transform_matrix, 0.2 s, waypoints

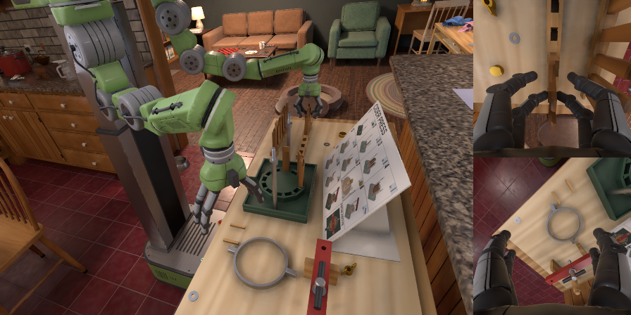R 509 -390 232, 0 0 -100, 60 80 0, 126, tips 18 -74 147, 18 74 147, -18 74 147, -18 -74 147. L 586 331 120, 0 -1 -100, -100 -1 0, 46, tips 18 31 147, 18 -31 146, -18 -13 146, -18 13 146. Base. Camera 716 -755 668, -35 74 -58, 93 35 -11
right matrix: -0.802 0.598 -0.001 0.509 0.598 0.802 0.001 -0.390 0.002 0.000 -1.000 0.232; gripper: 0.126; thumb: 0.018 -0.074 0.147; index: 0.018 0.074 0.147; middle: -0.018 0.074 0.147; ring: -0.018 -0.074 0.147
left matrix: 0.014 -1.000 0.005 0.586 -1.000 -0.014 -0.005 0.331 0.006 -0.005 -1.000 0.120; gripper: 0.046; thumb: 0.018 0.031 0.147; index: 0.018 -0.031 0.146; middle: -0.018 -0.013 0.146; ring: -0.018 0.013 0.146
base: 0.000 0.000 0.000

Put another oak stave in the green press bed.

right matrix: -0.802 0.598 -0.001 0.509 0.598 0.802 0.002 -0.390 0.002 0.001 -1.000 0.232
left middle: -0.018 0.001 0.141; ring: -0.018 0.000 0.142
